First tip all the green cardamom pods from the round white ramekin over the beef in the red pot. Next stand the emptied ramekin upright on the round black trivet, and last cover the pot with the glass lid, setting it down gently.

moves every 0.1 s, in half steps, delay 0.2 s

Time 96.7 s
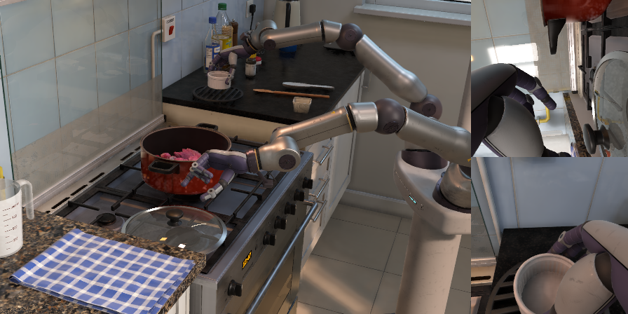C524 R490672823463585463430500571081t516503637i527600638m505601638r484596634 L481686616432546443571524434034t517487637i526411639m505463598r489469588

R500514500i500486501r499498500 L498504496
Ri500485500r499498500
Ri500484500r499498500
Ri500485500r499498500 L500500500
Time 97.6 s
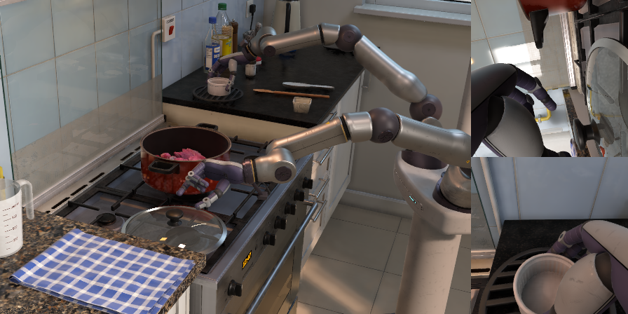C524 R490678823464585463428500569083t517502637i527601638m505602638r484596634 L478692613431542441571522433030t517485637i526414638m506464598r489469588

Rt500499500i500503500m500503500r500503500 L470538486
Rt500493500i501507500m500507500r499509500 L472526486
Rt500488499i501508500m500511500r499512500 L481516485
R500494500t500489499m500510500r499515500 L490510488t500496500i500504499
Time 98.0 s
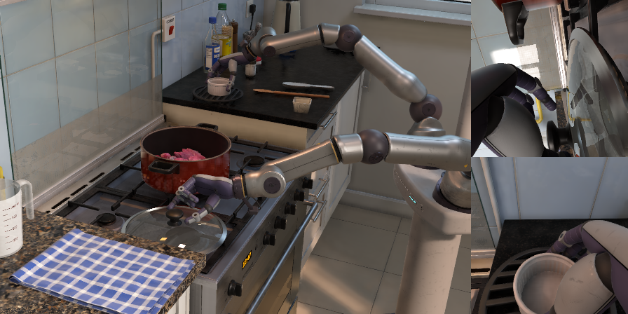C524 R490678823464585463428500570088t517500637i527604638m506605638r484599634 L471701611430542443569523432031t517486637i526412638m505463599r489470588

R499478504501500501500i500505500 L494508492t501495501i500505500
R500460506i500504500 L497506494t502495500i500505500
R511446494 L499504499500500500500t502496500i499505500
R525438485 L500504500t503496500i500505500
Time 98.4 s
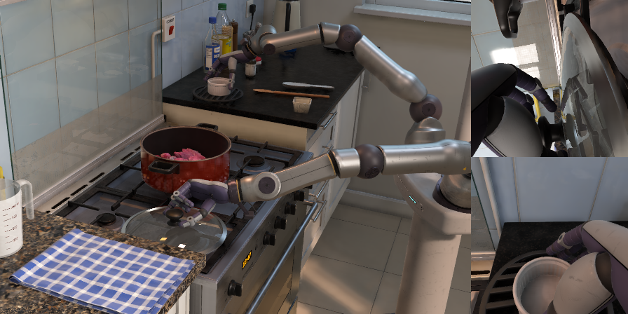C524 R490675824463585463428499570106t517487636i528613638m505616638r482615634 L469703608430542443569523432026t514482637i525416638m505463599r489470589

R545432487 Li499505500
R559436489 Lt503496500i500505500
R569446487 Lt503495500i500505500
R569462484 Li500505500
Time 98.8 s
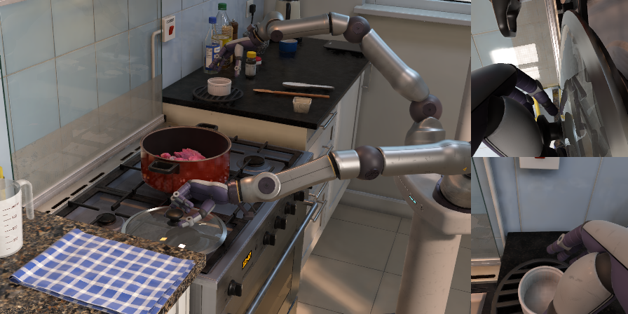C524 R497661822463585463428499570106t517487636i528615637m506616638r482616634 L469703608430542442569523432020t514480637i525422638m505463599r489470589

R559476483 Lt503495500i500505500
R545488487 Lt503495500i500505500
R529494492 L499502501t502495500i499505500
R518496495 Lt502495500i499505500
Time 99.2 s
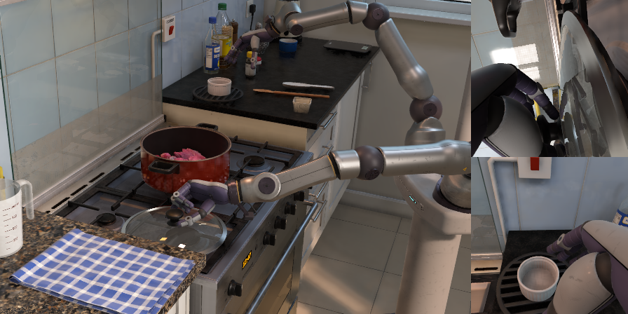C524 R511653818463585463428499570106t517487636i528615637m505616638r482616634 L469703608430542442569523432013t514475637i524428638m506463599r489470589

R508500497 Lt502495500i499505500
Lt502495500i500501500
Lt502494500
Lt502493500
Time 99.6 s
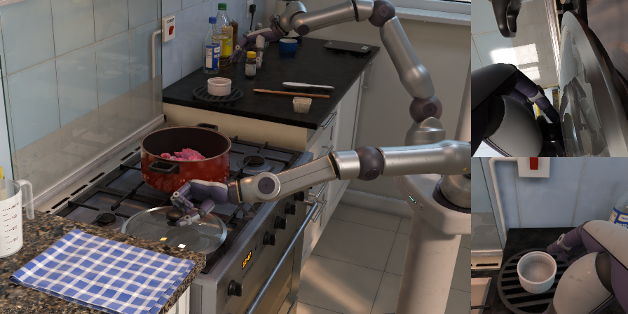C524 R514653818463585463428499570106t517487636i528615637m506616638r482616634 L469703608430542443569523432008t514472637i524433639m506463599r489470589

Lt502493500
L499500501t502492500
L499498501t503491499
L499498501t503486496i499512496m500501498r500500498
L500494503t505473490i498526489m500502495r500501496
L500490503t506461482i497538479r500502495
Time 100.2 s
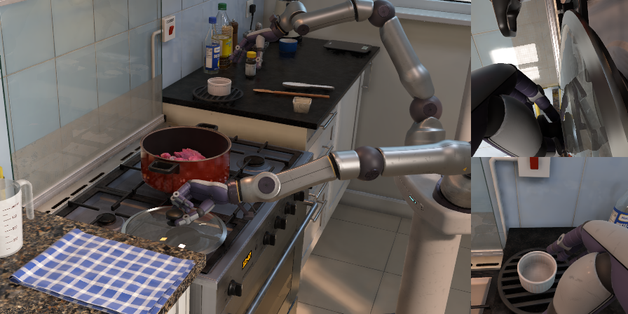C524 R514653817463585463428499570106t517487636i528615637m505616638r482616634 L469703608430542442570523432004t514468638i524432639m506463599r489470589

L501486501t506460482i497538478m500502495r500501495
L503482500m500502495r500501495
L503482500t506461482m500502495r500501495
Lm500502495r500501495
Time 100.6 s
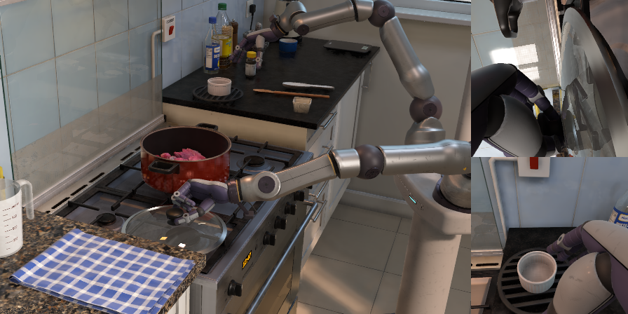C524 R514653818463585463428499570106t517487636i528615637m505616638r482616634 L469702609430542443569523432000t515465637i524435638m505465595r489471583

Lm500502495r500501495
L501494499m500502495r500501495
Lm500502495r500501495
L501492501
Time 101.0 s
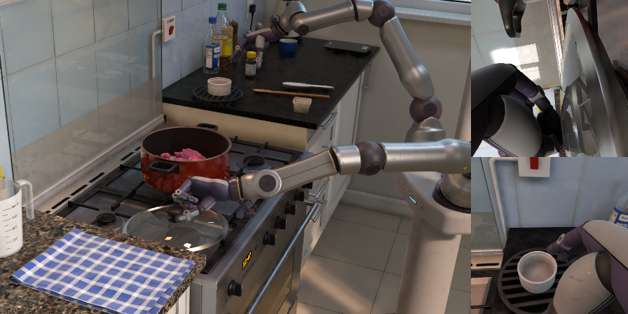C524 R514653817463585463428499570106t517487636i528615637m505616638r482616634 L470701609430542443569523432000t513465637i524435638m506465592r489472577

Lm500501495r500499497
hold
L501496499m500501495r500499498
L507486498503504503500t509462482m500501495
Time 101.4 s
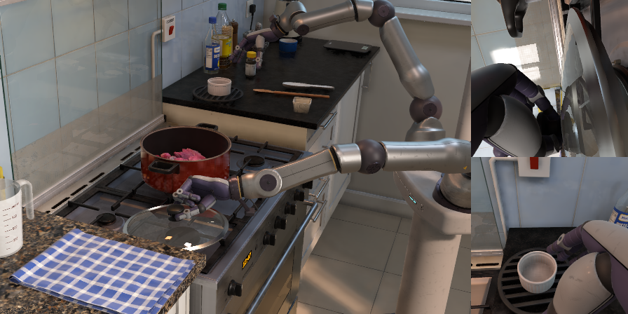C524 R514653817463585463428499570106t517487636i528615637m506616638r482616634 L470700609430542443569523432000t513465637i524435638m505466589r489473572

L517472496507510507500
L531456499507514507500m500501495
L541442502507516504500
L547426505504516501500m500501496
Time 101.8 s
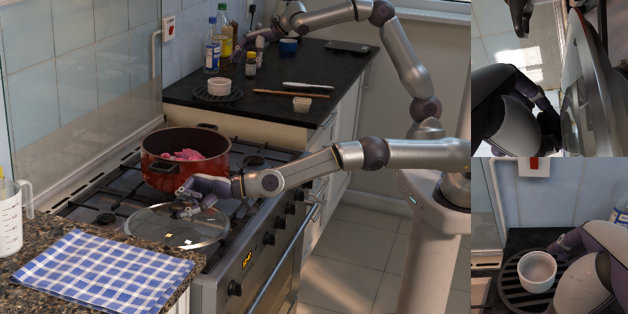C524 R514653817463585463428499570106t517487636i528615637m505616638r482616634 L471697608427542446566526430000t512464636i524435638m506466585r489472570

L547416505500512500500
L537408513500508500500m500501497
L521410527
L505426554501504499500
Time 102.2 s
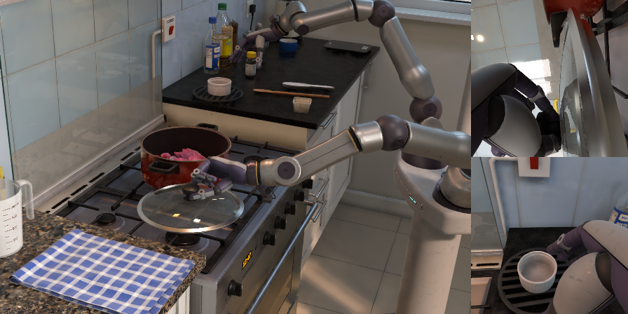C524 R514653817463585463428499570106t517487636i528615637m506616638r482616634 L480682609421541455558529424000t512464636i524435638m506467580r489472570

L491446578500508500500
L483462590500508500500
L481474591500508500500
L480482596500510500500
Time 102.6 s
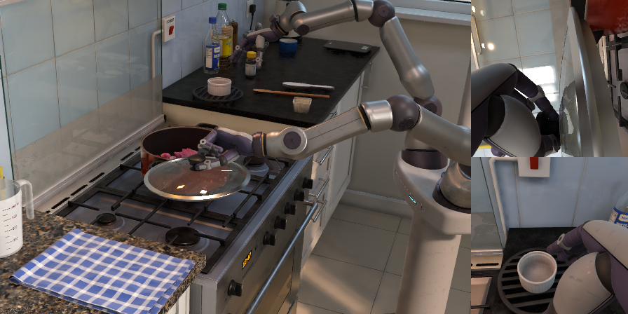C524 R514653818463585463428499570106t517487636i528615637m506616638r482616634 L482667620419542459555530422000t512464636i524435638m506468579r489472570

L480486596500508500500
L480488599500508500500t511463483
L483490598500510500500
L484494594500510500500
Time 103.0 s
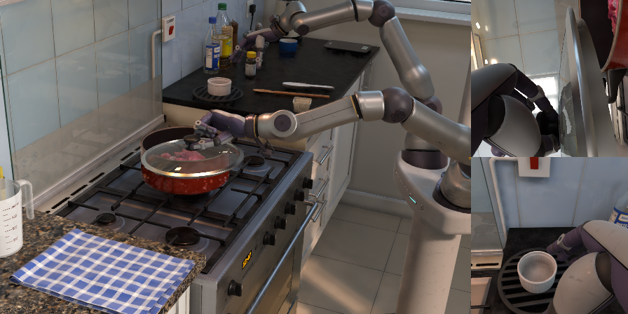C524 R514653817463585463428499570106t517487636i528615637m505616638r482616634 L477663641417542464550529419000t511464636i524435638m505468579r489472570

L484494597501508501500
L487496600500508500500
L489498598500510500500
L490500594500510500500
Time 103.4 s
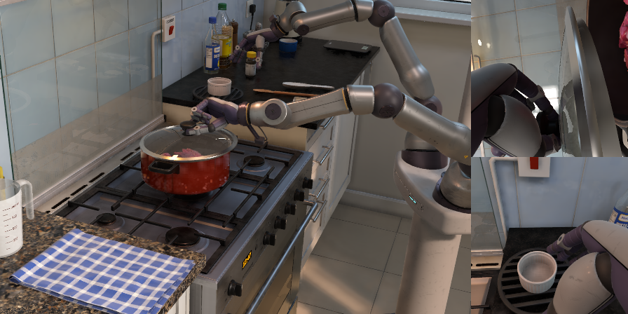C524 R514653817463585463428499570106t517487636i528615637m506616638r482616634 L473662663414542470544530416000t512464636i524435638m505468579r489472570

L494506589500508500500
L496512578500508500500
L496518561500508500500
L498522544500506500500
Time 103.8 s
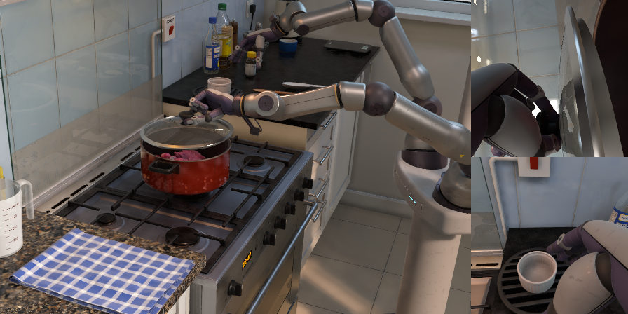C524 R514653818463585463428499570106t517487636i528615637m506616638r482616634 L471663684413542475539530413000t512464636i524435638m506468579r489472570

L501516528500504503500t511463482i497538477
L501508514
hold
hold
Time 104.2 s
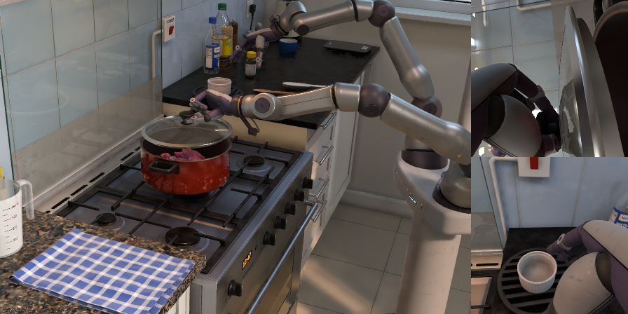C524 R514653817463585463428499570106t517487636i528615637m505616638r482616634 L470667694411541479535530411000t513464636i524435638m506468579r489472570

hold
L503508494
L502516489
L501518490
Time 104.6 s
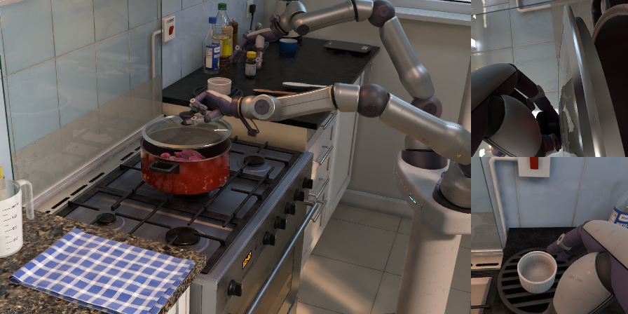C524 R514653817463585463428499570106t517487636i528615637m505616638r482616634 L470667695411541480534530411000t513464636i524435638m506468579r489472570

L500514497
L500514500
L501512499
L503510500
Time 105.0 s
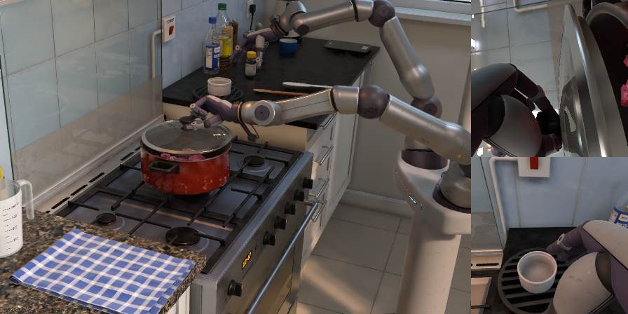C524 R514653818463585463428499570106t517487636i528615637m505616638r482616634 L470671693411541480534530411000t514464636i524435638m506468579r489472570

L501508501
L501506501
L500504500
L500504500
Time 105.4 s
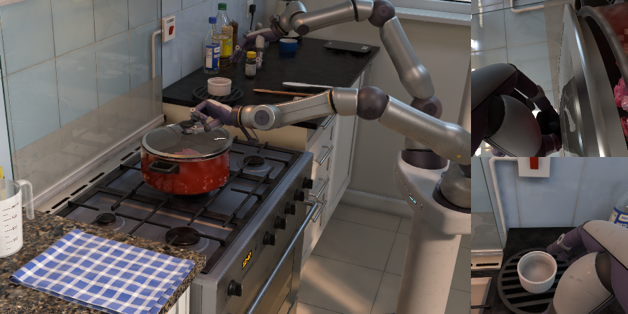C524 R514653817463585463428499570106t517487636i528615637m506616638r482616634 L470674693411541480534530411000t514464636i524435638m506468579r489472570

L500506500
hold
hold
hold
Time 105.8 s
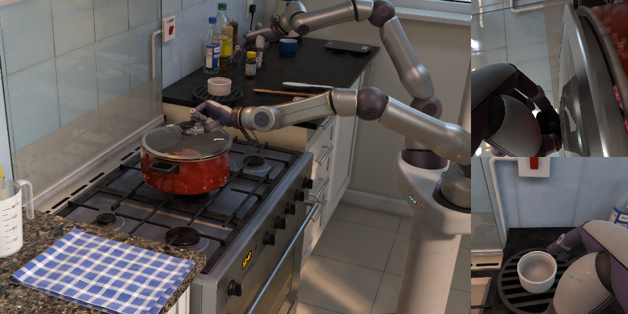C524 R514653817463585463428499570106t517487636i528615637m506616638r482616634 L470675693411541480534530411000t513464636i524435638m505468579r489472570

L500506500499500501500
L500506500497500503500
hold
L500506500497500500500
hold
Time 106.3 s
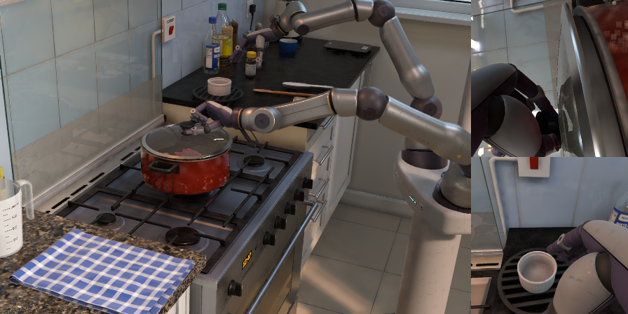C524 R514653818463585463428499570106t517487636i528615637m505616638r482616634 L470675693410539479534530411000t513463636i524435638m506468579r489472570

L500506500499500501500
hold
hold
L500502500t511464484i497539477
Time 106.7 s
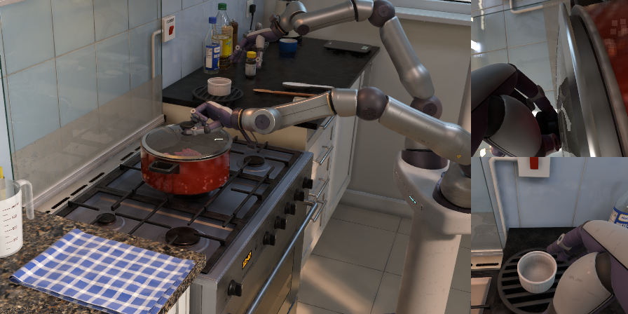C524 R514653818463585463428499570106t517487636i528615637m505616638r482616634 L470675693410538479533530411000t513463636i524435638m506468579r489472570

L500500500
L497498497
L496498496
L496500496
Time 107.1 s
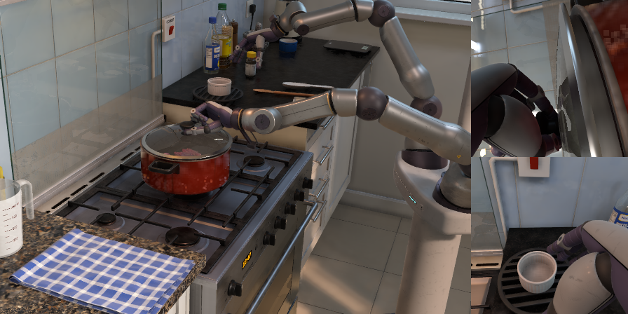C524 R514653818463585463428499570106t517487636i528615637m505616638r482616634 L470675693410538479533530411000t514464636i524435638m506468579r489472570

L496502496
L499498499500500500500
L501498501
L501500501
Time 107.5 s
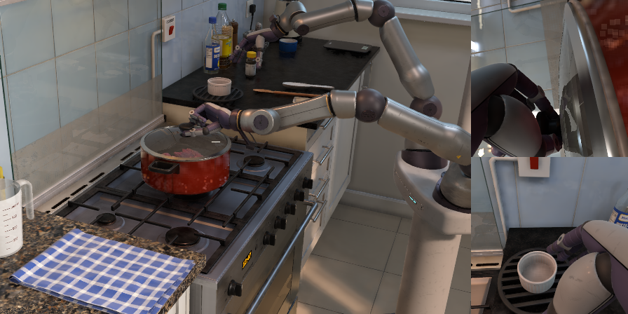C524 R514653817463585463428499570106t517487636i528615637m506616638r482616634 L469676692410538479534529410000t514464636i524436637m505468579r489472570

hold
hold
L500500500
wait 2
L500502500t505480494i498520491
L500500500t500501500i500501500
Li500499500
L500498500t500501500i500499500
L500496500t501501500i500498500
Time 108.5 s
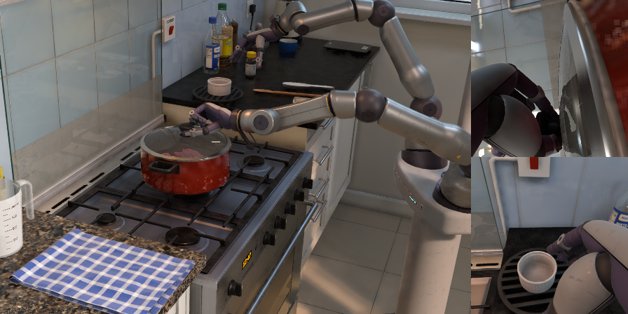C524 R514653818463585463428499570106t517487636i528615637m505616638r482616634 L469676693410538479533529410000t513465637i524436638m506468579r489472570

Lt501502500i500498500
L500494500t502508500i501491500m500499508r500500507
L503494500t503513500i502483500m500498513r500499510
L511490502t502515500i502477499m500498513r500499510
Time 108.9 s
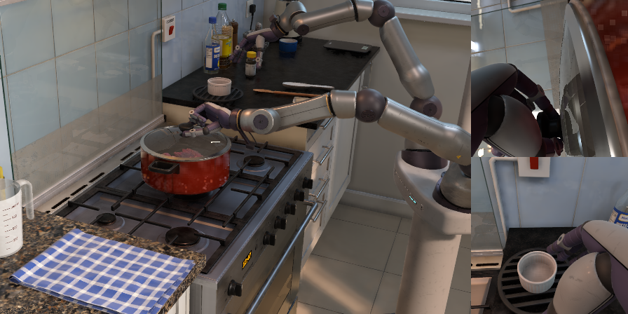C524 R514653817463585463428499570106t517487636i528615637m506616638r482616634 L469676693410538479534529410001t513468637i524433638m506468578r489472570

L520486505t501516500i502478499m500497511r500498510
L531476507t501511500i501490500m500498507r500498508
L541466508m500498505
L554460509i500502501r500499503
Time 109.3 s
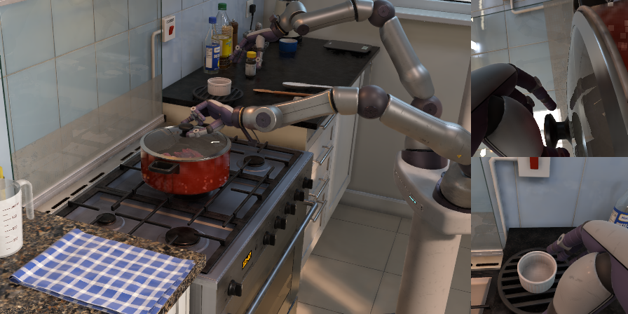C524 R514653818463585463428499570106t517487636i528615637m506616638r482616634 L471673693410538479533529410030t516484637i526409638m505466593r489471582

L565458506
L575454504i500501500m500500501
L577456502
L568462500
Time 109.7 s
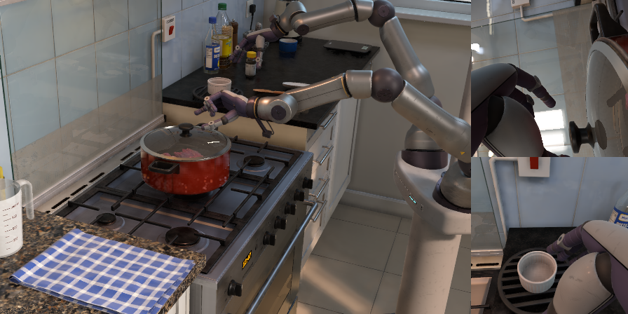C524 R514653817463585463428499569106t517487636i528615637m505616638r482616634 L483665695410538479533530411039t517490637i526407638m506464598r489469588

L555472499
L540482498
L525488499
L511496500
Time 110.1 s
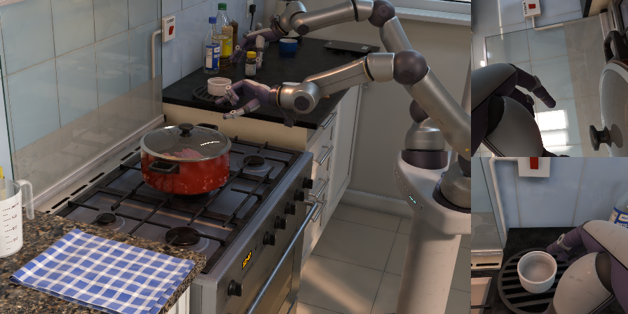C524 R514653817463585463428499569106t517487636i528615637m506616638r482616634 L498656695410538479534529410038t517491637i526408638m505464599r489469588

hold
hold
hold
hold
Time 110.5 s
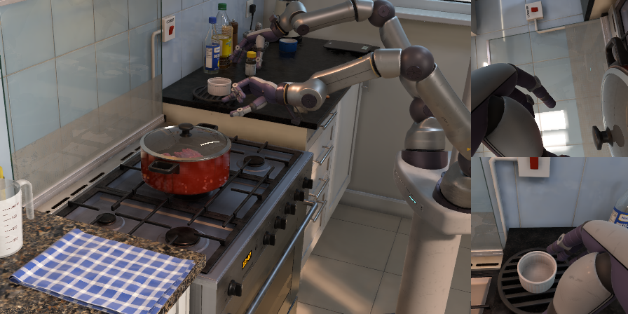C524 R514653818463585463428499570106t517487636i528615637m505616638r482616634 L501655695410538479534529410038t517491637i526408638m506464599r489469588

hold
hold
hold
hold
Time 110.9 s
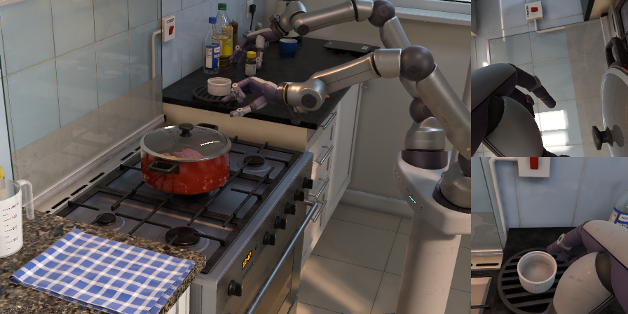C524 R514653818463585463428499570106t517487636i528615637m505616638r482616634 L501655695410538479534529410038t517491637i526408638m506464599r489469588

hold
hold
hold
hold
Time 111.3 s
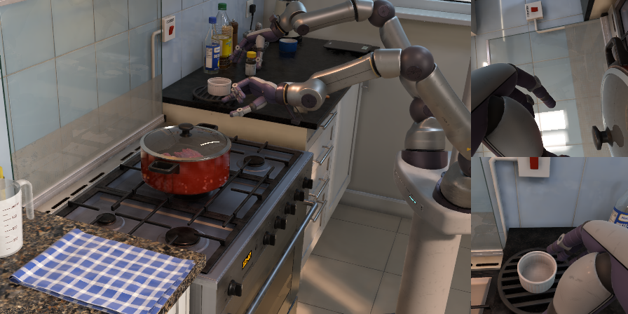C524 R514653818463585463428499570106t517487636i528615637m506616638r482616634 L501655695410538479534529410038t517491637i526408638m505464599r489469588

done
